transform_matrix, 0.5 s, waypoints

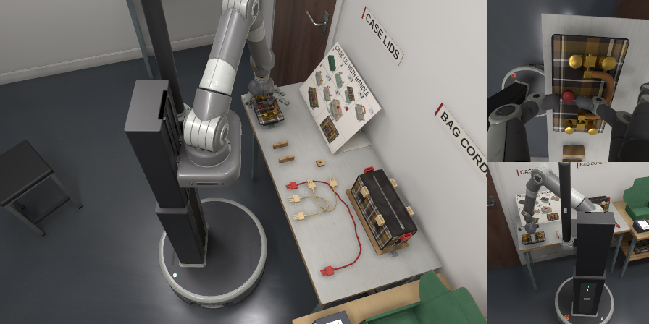R 248 468 874, 0 0 -100, 96 29 0, 26, tips 0 -26 158, 30 125 157, 0 24 161, -30 125 157. Base. Camera 189 -691 2164, -1 54 -84, 100 1 -1
matrix: -0.286 0.958 -0.002 0.248 0.958 0.286 -0.004 0.468 -0.004 -0.003 -1.000 0.874; gripper: 0.026; thumb: 0.000 -0.026 0.158; index: 0.030 0.125 0.157; middle: 0.000 0.024 0.161; ring: -0.030 0.125 0.157
base: 0.000 0.000 0.000

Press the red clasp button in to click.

matrix: -0.299 0.954 -0.003 0.249 0.954 0.299 0.002 0.469 0.003 -0.002 -1.000 0.869; gripper: 0.017; thumb: 0.000 -0.021 0.158; middle: 0.000 0.018 0.160; ring: -0.030 0.124 0.157
base: 0.000 0.000 0.001
